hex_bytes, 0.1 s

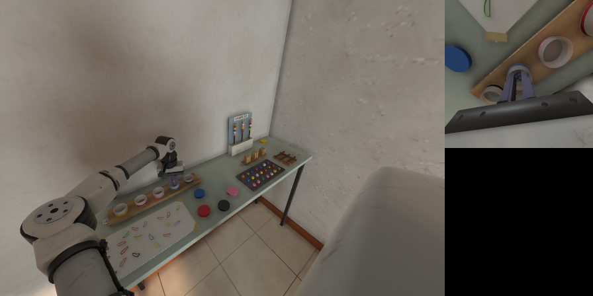R -234 522 534, 0 100 0, -98 0 -19, 13. Base. Camera 551, 0 51 86, 100 0 0

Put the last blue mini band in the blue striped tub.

80F80377A8008017F2E21800800800
